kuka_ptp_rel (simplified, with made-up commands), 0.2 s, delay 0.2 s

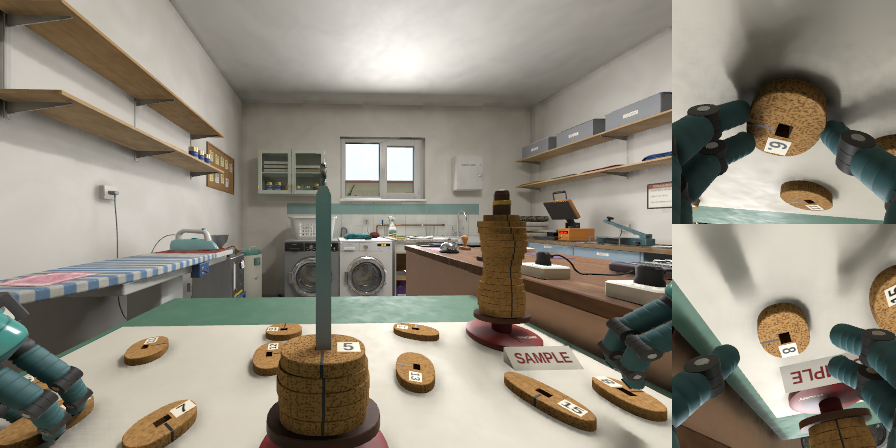R joints 102 107 -102 130 65 -45 -23, 451 -375 67, 45 3 -89, 14 99 10, 58, tips 0 -38 145, 12 37 146, -12 37 146. L joints 40 90 -34 127 65 -55 -44, 457 312 29, 42 -16 -89, 19 98 -9, 43, tips 0 32 145, 12 -29 147, -12 -26 147. Torso joints 427. Base. Head -1 0. Camera 192 -2 233, 100 -2 0, -2 -100 0

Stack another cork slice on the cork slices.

R: GRIP(57.2)
L: PTP_REL {A1 0.23, A2 0.40, A3 0.25, A4 0.23, A5 0.58, A6 -0.17, A7 -0.01}
L: GRIP(28.1)
